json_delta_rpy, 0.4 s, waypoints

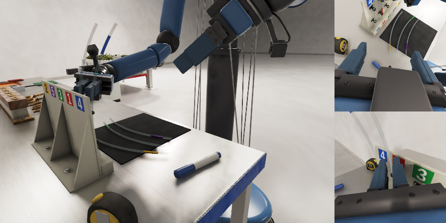R 606 -410 1023, 98 18 -2, 18 -97 16, 15. L 629 -159 1093, -16 -75 -64, -98 21 0, 94. Base. Camera 1044 -149 1133, -93 -13 -33, -13 99 -3

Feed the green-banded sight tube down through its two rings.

{"right": {"position": {"x": -62.3, "y": 10.4, "z": -15.0}, "rotation": {"roll": -10.5, "pitch": 22.1, "yaw": 5.8}}, "left": {"position": {"x": -0.5, "y": 0.1, "z": 0.2}}}
